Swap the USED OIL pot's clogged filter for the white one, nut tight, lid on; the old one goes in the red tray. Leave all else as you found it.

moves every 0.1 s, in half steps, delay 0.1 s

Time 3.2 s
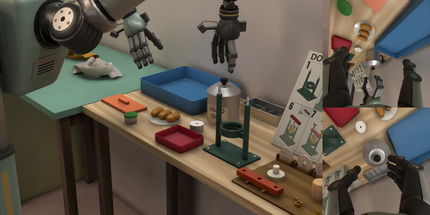C522 R548630662498600505478495597059t500455645i523532647m500532647r477532647e516533593 L490627681552585490517500598126t500576645i523426647m500426647r477426647e389562726

R496530498t500510500i500496500m500496500r500496500 L525522484445426484500e489580519
R497512496t500511500 L525522484442430484500
Rt500501500i500499500m500499500r500499500 L524522486438432484500
R496498500500500500500t500508498i500494499m500494499r500494499 L523524487435436485500
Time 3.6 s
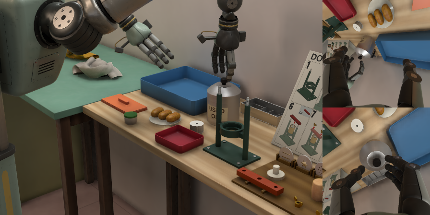C522 R548635662499600507478493597045t500465645i523528646m500528646r477528646e518536592 L497632678567573488468543584126t500576645i523426647m500426647r477426647e387580730

Rt500501500i500499500m500499500r500499500 L526524487432440486500
Rt500505500 L526524487430442487500
Rt500505500i500499500m500499500r500499500 L526522487428446486500e479598488
Rt500516496i500493498m500493498r500493498 L525522484425448487500e475600484
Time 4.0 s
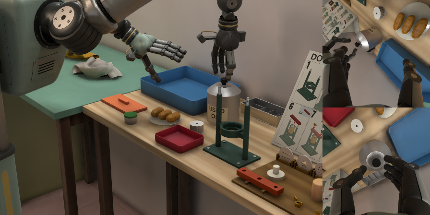C522 R548635662498600506478493597040t500469645i523527646m500527646r477527646e518536592 L504637675579559485447579531126t500576645i523426647m500426647r477426647e383601729

Rt500501500i500501500m500501500r500501500 L525522484425452487500e476602473
Rt500499501 L527524485421454486500e474608463
R498498499 L526524487420460488500e477602455
Rt500497501 L527524485415464488500e478600445
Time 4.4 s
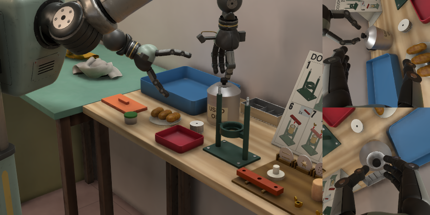C522 R548635662498600506478493597036t500472645i523527646m500527646r477527646e518536592 L510642672589543484454581463126t500576645i523426647m500426647r477426647e378623721

L525522484415468488500e482594438
L525526484413470489500e485590428
L527522485413474489500e490580422
L527520485419478490500e497566423
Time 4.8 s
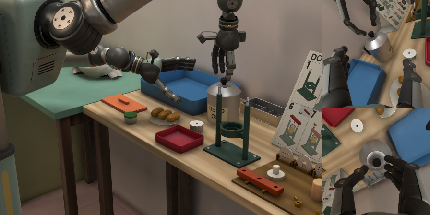C522 R548635662498600506478493597038t500471645i523527646m500527646r477527646e518536592 L517646669595525482473541413126t500576645i523426647m500426647r477426647e375642706

L522520485426484489500e500554429
L515514490445490493500
L507506495466494495500
L502500496
